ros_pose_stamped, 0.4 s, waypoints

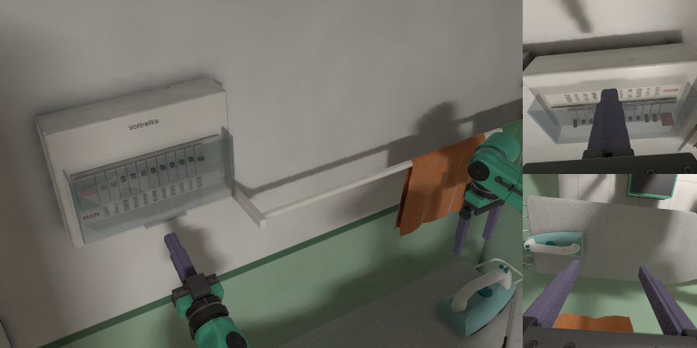R 458 -339 1318, 0 0 -100, 0 100 0, 80. L 639 279 1454, 94 -1 34, 1 100 0, 0. Camera -91 497 2100, 72 -40 -56, -49 -87 -1
right_pose: {position: {x: 0.4584, y: -0.3392, z: 1.3182}, orientation: {x: 0.000, y: -1.000, z: 0.001, w: 0.001}}
right_gripper: {position: 0.0800}
left_pose: {position: {x: 0.6389, y: 0.2790, z: 1.4536}, orientation: {x: 0.001, y: 0.572, z: -0.003, w: 0.820}}
left_gripper: {position: 0.0000}

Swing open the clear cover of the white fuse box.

right_pose: {position: {x: 0.4588, y: -0.3399, z: 1.3180}, orientation: {x: 0.000, y: -1.000, z: 0.000, w: 0.000}}
left_pose: {position: {x: 0.6694, y: 0.2808, z: 1.4865}, orientation: {x: 0.000, y: 0.573, z: -0.001, w: 0.819}}
